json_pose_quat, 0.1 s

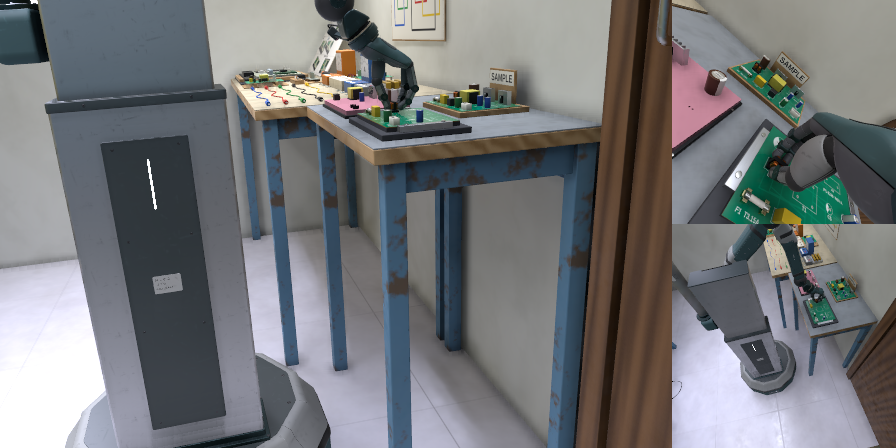R 52 -486 840, 3 -1 -100, -9 -100 1, 10, tips 15 34 124, 23 59 125, 6 60 124. Base. Camera -1131 -74 993, 93 -21 -31, -24 -97 -6
{"arm": {"position": [0.052, -0.486, 0.840], "rotation": [0.006, 0.999, -0.043, 0.014], "gripper": 0.010, "thumb": [0.015, 0.034, 0.124], "index": [0.023, 0.059, 0.125], "middle": [0.006, 0.060, 0.124]}, "base": [0.000, 0.000, 0.000]}

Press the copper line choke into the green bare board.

{"arm": {"position": [0.052, -0.485, 0.834], "rotation": [0.004, 0.999, -0.044, 0.014], "gripper": 0.000, "thumb": [0.018, 0.058, 0.115], "index": [0.021, 0.046, 0.121], "middle": [0.005, 0.049, 0.120]}}
